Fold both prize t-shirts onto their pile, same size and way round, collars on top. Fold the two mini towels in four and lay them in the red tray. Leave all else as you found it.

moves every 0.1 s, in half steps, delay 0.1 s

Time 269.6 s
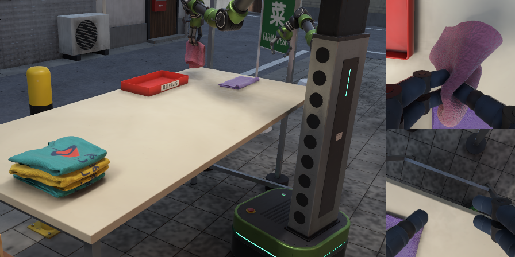C520 R629611878488599508598514485048t500467646i512531647m488531647e663582788 L509597852500600500553500585002t500510643i512491645m488491645e546554764

Li500513495 B530508497
B518505498
B507502499
Lt500484492
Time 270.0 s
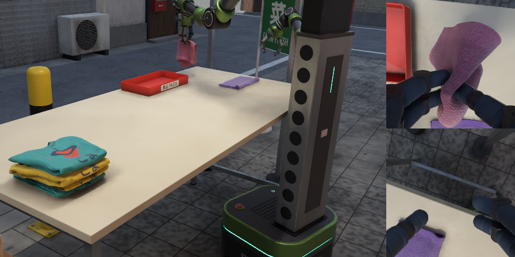C520 R618611885488599508598513484048t500467646i512531647m488531647e652583794 L498598861500600500554500584001t500510643i512491645m488491645e534554772

hold
hold
hold
hold
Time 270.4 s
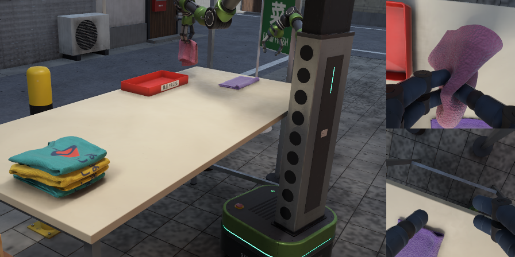C520 R620610884487599509598514484048t500467646i512531647m488531647e652582794 L500596859499600500554500584001t500510643i512491645m488491645e535554772

hold
hold
hold
hold
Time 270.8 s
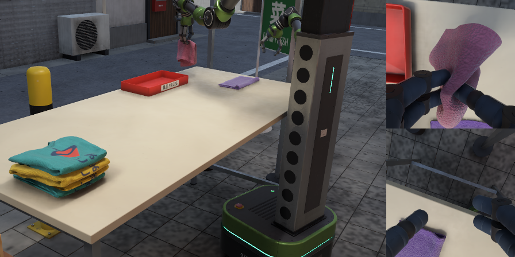C520 R619611885488599508598514484048t500467646i512531647m488531647e652582795 L499597860500600500554500584001t500510643i512491645m488491645e534554772

hold
hold
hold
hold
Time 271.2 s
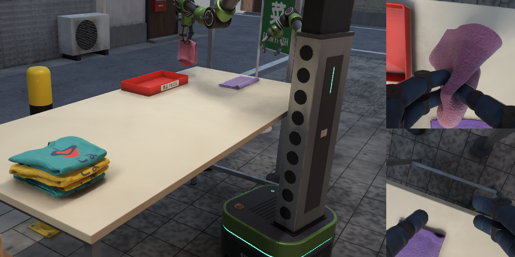C520 R619611885487599509598514484048t500467646i512531647m488531647e652582795 L499597860500600500554500584001t500510643i512491645m488491645e534554772

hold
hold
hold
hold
